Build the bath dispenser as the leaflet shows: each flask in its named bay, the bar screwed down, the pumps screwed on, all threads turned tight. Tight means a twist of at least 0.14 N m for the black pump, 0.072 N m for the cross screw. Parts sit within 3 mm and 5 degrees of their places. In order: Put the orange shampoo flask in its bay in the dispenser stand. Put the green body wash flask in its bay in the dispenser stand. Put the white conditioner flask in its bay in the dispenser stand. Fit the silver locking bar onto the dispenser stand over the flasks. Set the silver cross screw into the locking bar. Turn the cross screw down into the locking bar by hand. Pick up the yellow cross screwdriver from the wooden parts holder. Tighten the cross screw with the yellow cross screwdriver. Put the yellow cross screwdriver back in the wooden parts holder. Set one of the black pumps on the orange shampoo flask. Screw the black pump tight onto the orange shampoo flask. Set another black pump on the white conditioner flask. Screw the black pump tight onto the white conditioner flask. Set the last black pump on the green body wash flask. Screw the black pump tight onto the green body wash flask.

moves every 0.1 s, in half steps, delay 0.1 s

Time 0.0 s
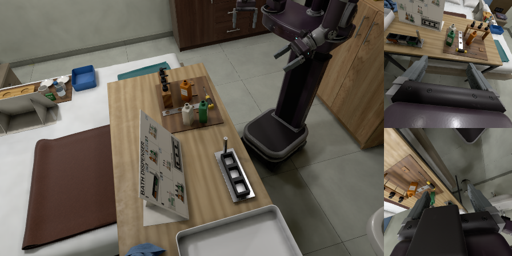C550 R559681579496595468600502492094e601572613 L590684501418554483479500598094e646586520

hold
B502502502
B508508506
L501500498 B516516513
B524523519
B531530525
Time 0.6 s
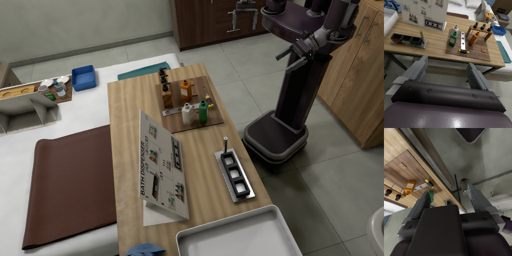C550 R558681565497595467600502496094e598572603 L592684489418554479475501597094e647586512

B537537530
B541542534
B544545536
B547547538
B548548540
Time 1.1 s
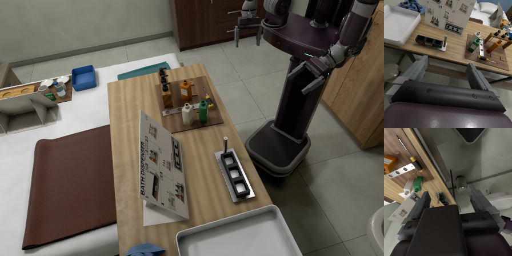C550 R558681520501595468600502509094e594572565 L602684449422554468463500593094e653586481

B547548540
B545546537
B542542534
B537537530
B531531526
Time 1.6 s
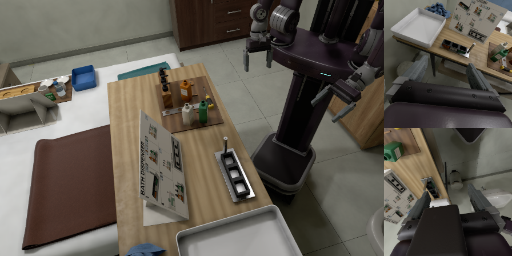C550 R565681477505595469598502522094e594572526 L618685412427554459451500587094e664586451

B525524521
B517517514
B509509507
hold
hold
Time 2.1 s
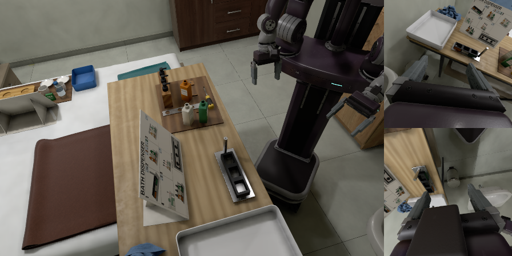C550 R568681466506595469597502525094e596572513 L623685403428554456448500585094e669586441

R499498506
hold
hold
hold
hold
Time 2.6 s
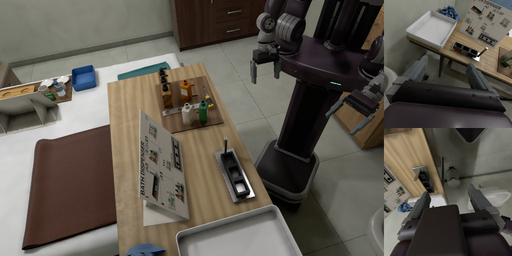C550 R567681467507595468597502525094e595572513 L623685403428554456448500585094e669586441

hold
hold
R484502505502498505482
R462504507505494512500
R432506511507488520500
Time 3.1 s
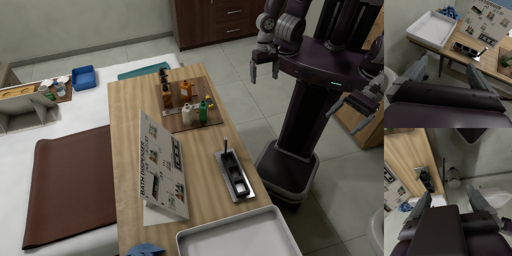C550 R564682468503595470596505528076e594572512 L623684404428554456448500585094e669586441

R408510518511484526500
R391510525514480533500
R385508526515478535500
R384508528515476535500
R384506532516476534500
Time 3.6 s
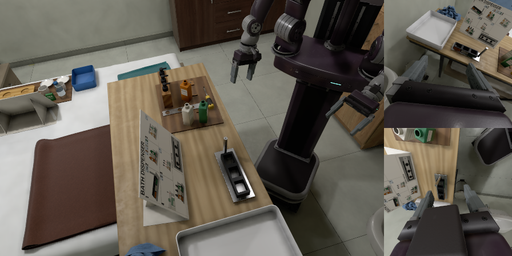C550 R533684474480596481583528549076e583574506 L622685404428554456448500585094e669586441

R385504535516476534500
R385504535516474534500
R388504539516472534500
R388502541517472532500
R388502546518470533500
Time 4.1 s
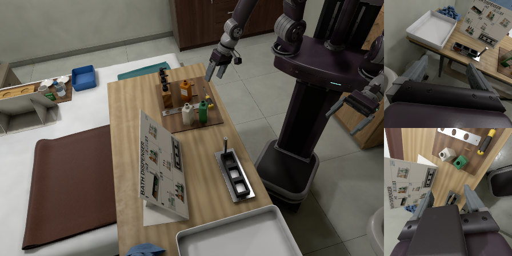C550 R503686483457589486558539572076e569578504 L622685404428554456448500585094e669586441

R391502550519468531500
R392504555519466531500
R393506558519462531500
R399510559519460531500
R403514561521456532500
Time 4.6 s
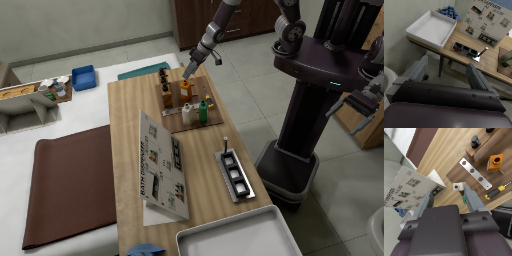C550 R477689496441579484523536591076e552587510 L622685403428554456448500585094e669586441

R414522565522452530500
R426530569523448529500
R445542575521442528500
R466554579521438525500
R493564579518438521500
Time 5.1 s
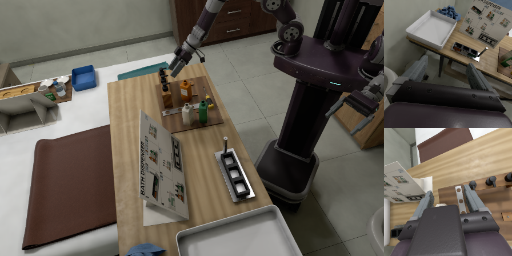C550 R459699514435568467469516594076e536603527 L622685404428554456448500585094e669586441

R518568576515442518500
R543570571511446513500
R558568566509450509500
R566564559506454506500
R571562550504458502500
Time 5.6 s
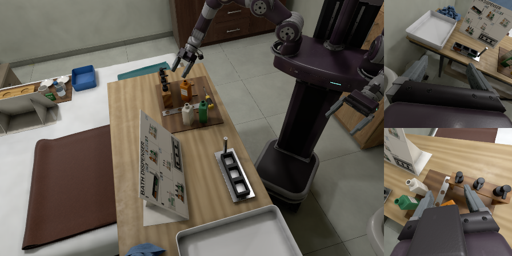C550 R472720534453567442424501564076e532621548 L622684404428554456448500585094e669586440

R565560536502466501500
R548554520502474501500
R523540499502486501500
R503526486
R496512486501500498500
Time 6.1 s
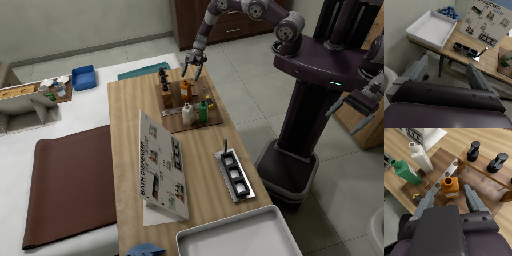C550 R480731537462567436414500551076e532633555 L622684404428554456448500585094e669586441

hold
hold
hold
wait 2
R501496498
Re506502497 Le498500499
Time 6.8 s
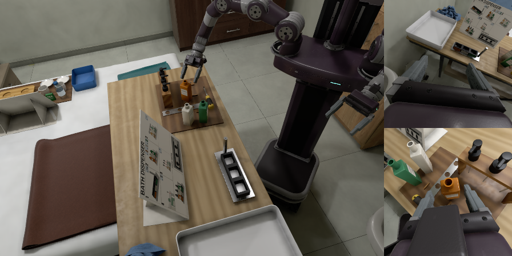C550 R479731536463567436414501551076e532633555 L622684404428554456448500585094e669586441

R503496499
R504496497
hold
R501500498
R498506499
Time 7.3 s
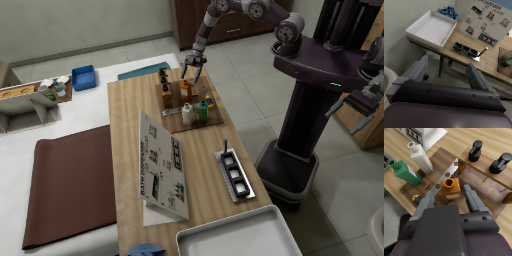C550 R479731536462567436414501551076e533634554 L622684404428554456448500585094e669586440

R495512497501498503500
R491520488
R485528478501498503500
R481534472
R482534470
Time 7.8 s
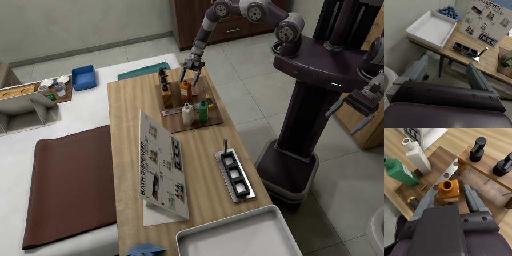C550 R475738532463567436413499550076e530640552 L622684404428554456448500585094e669586440

R487524474
R492514482
R498506492
hold
hold
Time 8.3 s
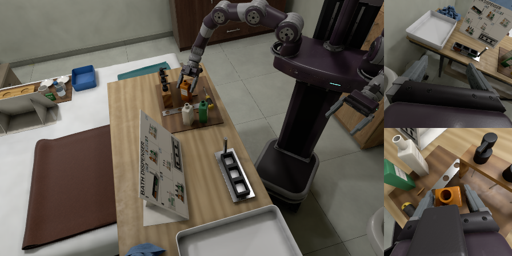C550 R473742528462567436413499550076e528644549 L622684404428554456448500585094e669586440

R503498499500500500475
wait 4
R503498499500500500492
hold
hold
R501486498
R501472498
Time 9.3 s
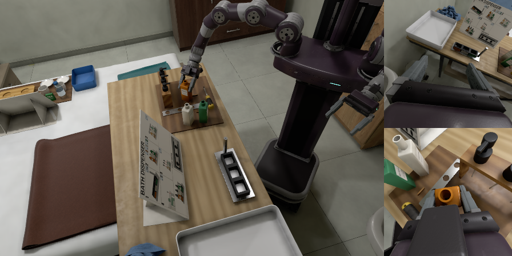C550 R473741528463567436413499550056e528644549 L622684404428554456448500585094e669586440

R503448499
R504426497
R505408491500502500500
R508400481
R515400465500504500500
